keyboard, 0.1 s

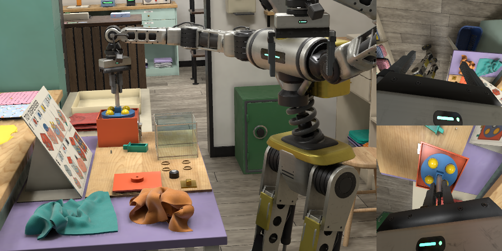R -286 488 2252, 0 100 1, -85 0 -53, 15. L 234 253 1307, 0 100 0, -100 0 7, 110. Base. Camera 697, -1 27 96, 100 4 0

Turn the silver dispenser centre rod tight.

R> e13 x15
